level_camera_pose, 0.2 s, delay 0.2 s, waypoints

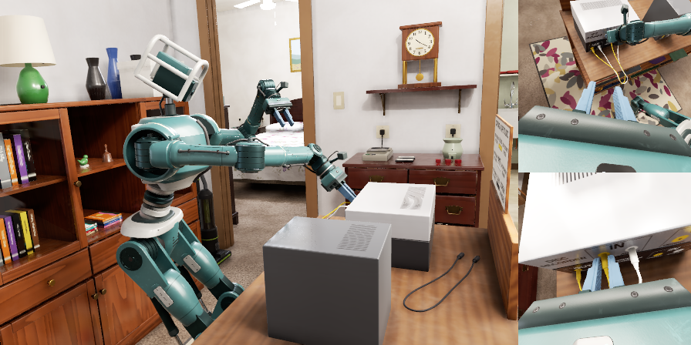R 294 371 1285, 63 72 -29, -43 0 -91, 13. L 104 131 1616, 35 72 -61, -87 0 -50, 33. Base. Camera 494, -1 20 98, 100 6 0
R574593571563572471457500409013 L526533654535572439413500450033 B500500500

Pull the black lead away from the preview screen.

R573592571563572470457500410033 B500500499
